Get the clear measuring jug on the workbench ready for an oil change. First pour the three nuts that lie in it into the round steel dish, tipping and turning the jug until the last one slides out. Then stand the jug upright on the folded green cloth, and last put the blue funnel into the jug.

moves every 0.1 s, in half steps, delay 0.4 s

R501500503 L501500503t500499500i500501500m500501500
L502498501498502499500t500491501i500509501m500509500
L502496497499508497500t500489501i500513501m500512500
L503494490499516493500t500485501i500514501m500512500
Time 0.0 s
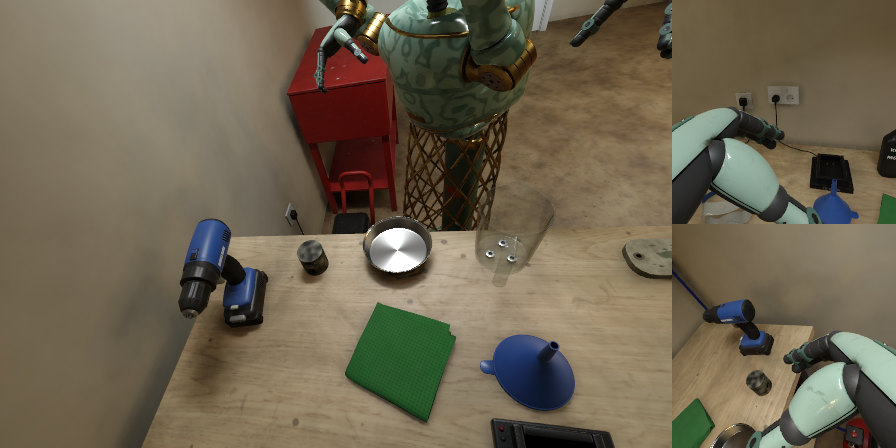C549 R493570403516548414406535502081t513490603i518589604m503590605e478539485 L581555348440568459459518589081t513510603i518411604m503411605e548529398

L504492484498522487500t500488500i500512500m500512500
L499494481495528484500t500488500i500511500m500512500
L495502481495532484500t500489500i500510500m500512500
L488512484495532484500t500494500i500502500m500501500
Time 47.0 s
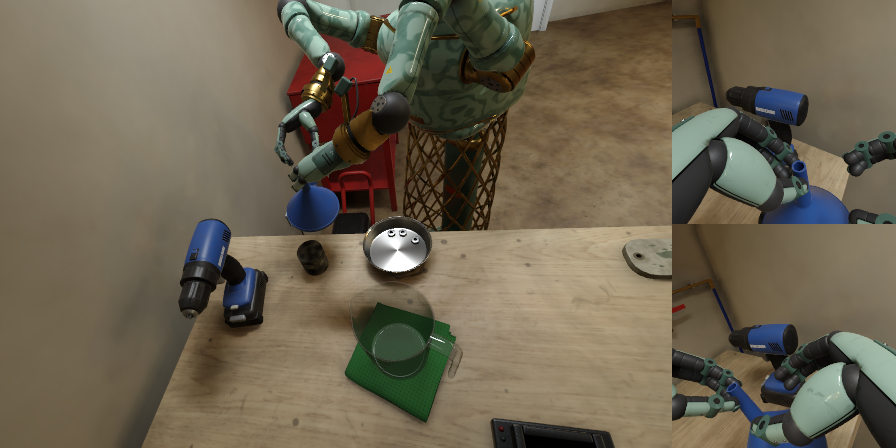C549 R469588369510550414401500488038t513514605i518565605m503565605e470552458 L471589355451569554574500567007t513472604i517450605m503454605e538537387

R504500505
hold
hold
R501500503
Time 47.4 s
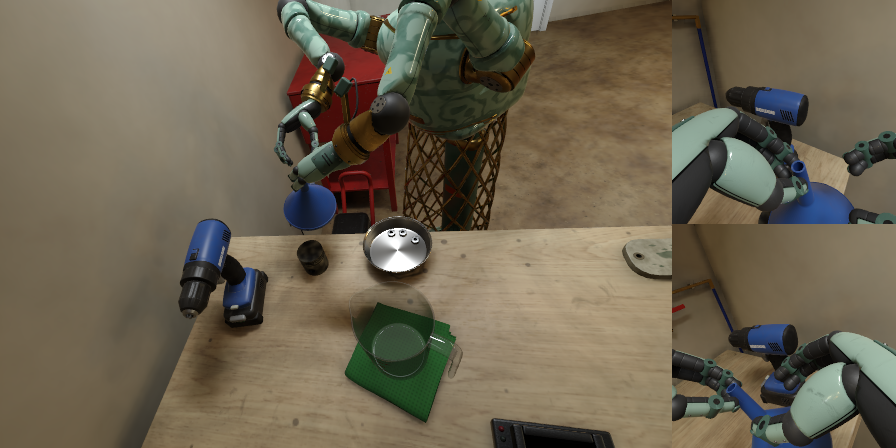C549 R468588369510550414401500488038t513514605i518565605m503565605e470552458 L470589355451568554574500567007t513472604i517450605m504454606e538538387

hold
R500500500502500501500t500503500i500499500
R499502497505496503500t500507499i500496500m500498500
R500504491510492508500t500502500i500499500m500499500
R498508483516488513500t500506499i500496500m500497500
R499512477518488517500t500499500i500498500m500497500
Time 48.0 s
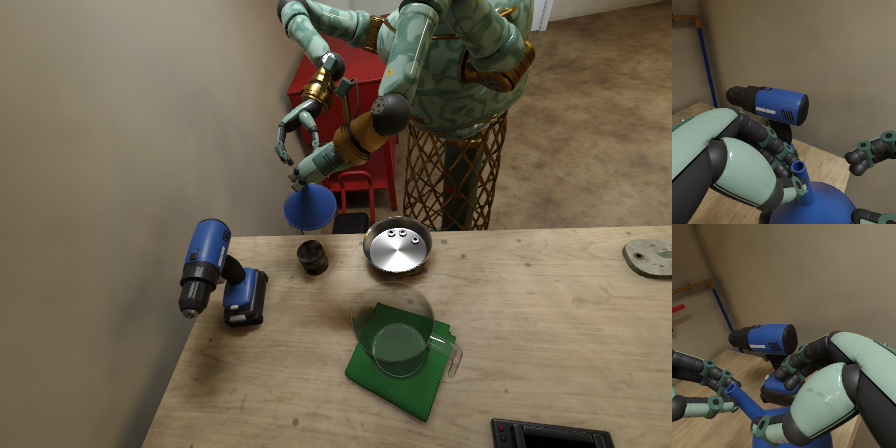C549 R469588369510550414401500488038t513514605i518565605m503565605e470552458 L471590354451568554574500567007t513472604i517450605m504454606e538538387

R500514475516490513500t500504500i500497500m500499500
R503518474510492508500t500498500i500499500m500499500
R504520477504496505500
R503516481t500504500i500495500m500495500
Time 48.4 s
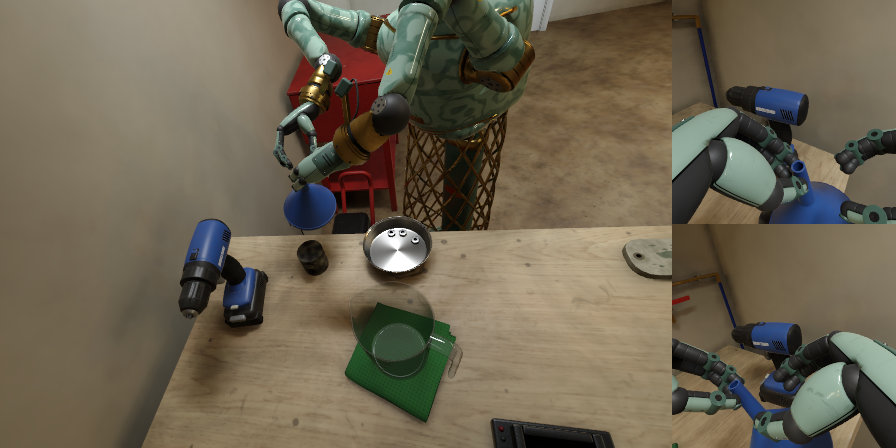C549 R468590366512559420402494481030t513519604i518562605m503563605e472551455 L471590355451568554574500567007t513472604i517450605m504454606e538538387

R503512490t500504500
R504506497i500495500m500495500 Lt503487496m500503498
Rt500504500i500495500m500495500
Ri500495500m500495500
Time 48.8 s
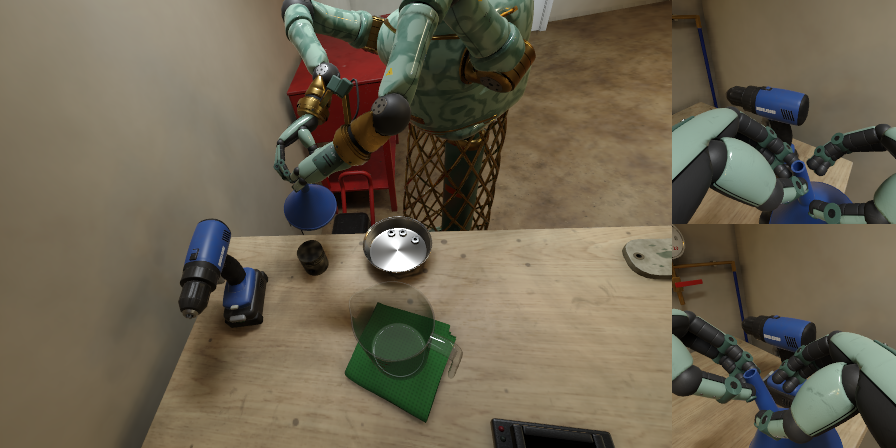C549 R468594360512565425403490476029t513519604i518560605m503561605e474553449 L471590354451568554574500567007t513472604i517450605m504454606e538538387

R500500504t500503500i500495500m500495500
Rt500503500m500495500
Rt500499500i500500499m500495500
Rt500501500i500498500m500499500
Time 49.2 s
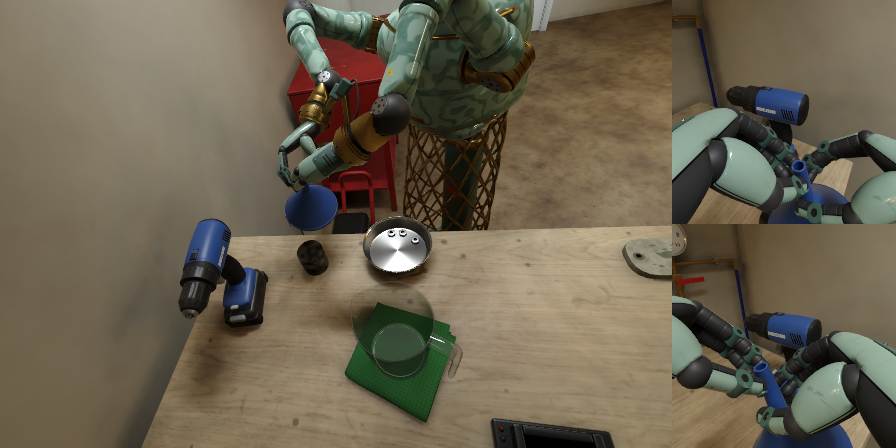C549 R468595358512565425403490476019t513523604i518554605m504556605e474553448 L471590354451568554574500567007t513472604i517450605m504454605e538537387

Rt500506499i500495499m500499499
Rt501512497i500491498m500498498
Rt501515496i499490497m500496498
Ri499490496
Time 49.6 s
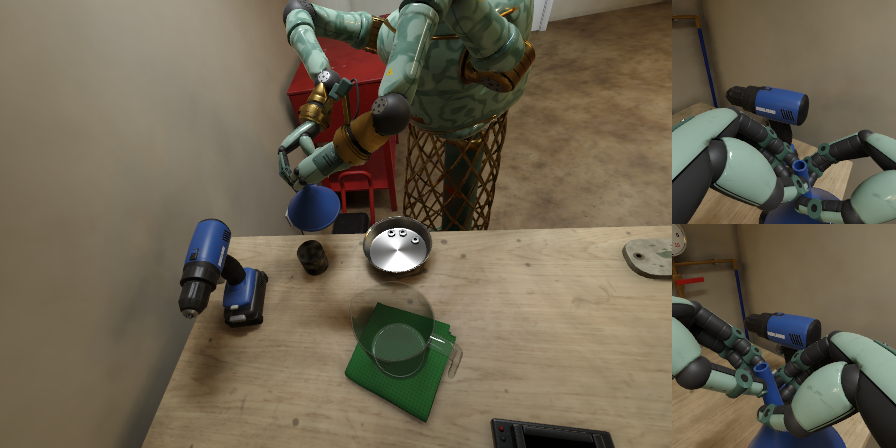C549 R468595358512564424403490476014t513524605i518552606m503551606e474553448 L471590354451568554574500567007t514472604i517450605m504455605e538538387

Ri499489496m500495498
hold
Lt500494498i500505498m500501499
Lt500499500i500500501m500500501
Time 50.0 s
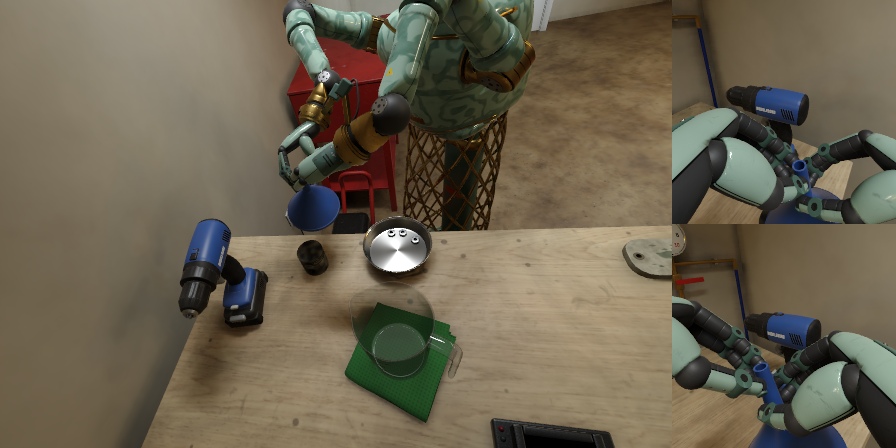C549 R468595358512564424403490476012t513526604i518550606m503550605e474553448 L471590354451568554574500567007t514472604i517450605m504455605e538537387

Lt500502500i500499500m500498500
Lt500503500i500497500m500497500
Lt500504500i500496499m500495500
Lt500507500i500492500m500488500
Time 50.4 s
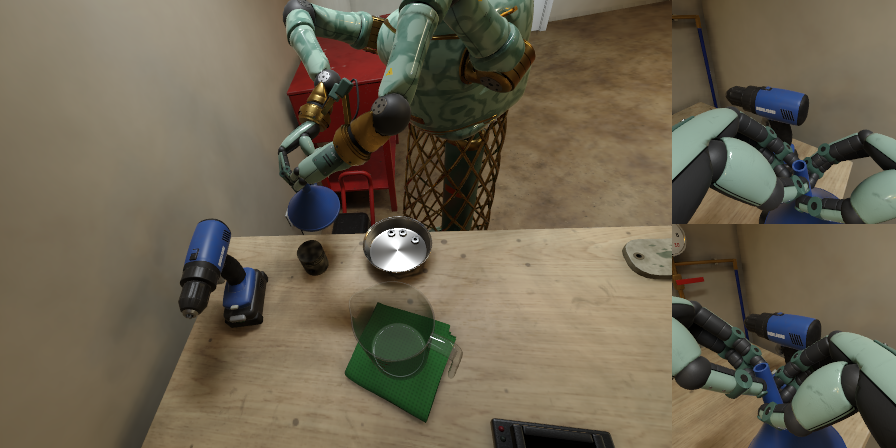C549 R468595358512564424403490476012t513526605i518550606m503550605e474553448 L471590354451568554574500567008t514472604i518450605m504454605e538538387

Lt500510500i500490500m500487500
Lt500507500m500489500
hold
Lm500497500
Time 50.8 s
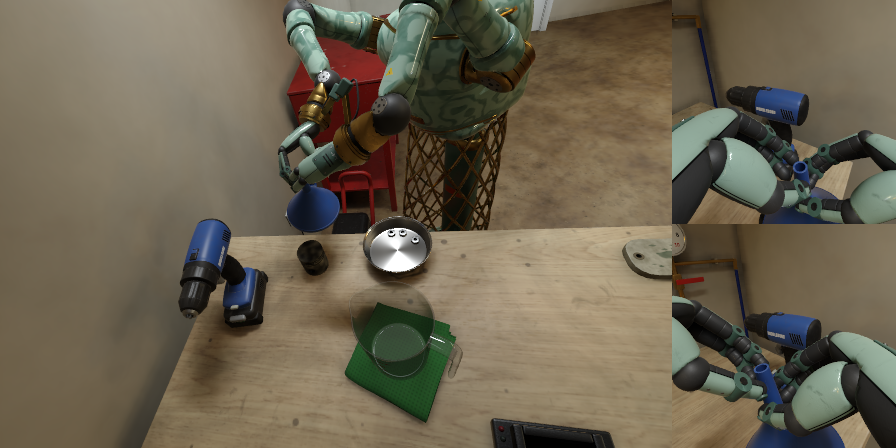C549 R468595358512565424403490476012t513526605i518550606m503550605e474553448 L471590354451568554574500567015t513476604i518446605m504451605e538537387

Rt501515495m501496499
hold
hold
L503498502
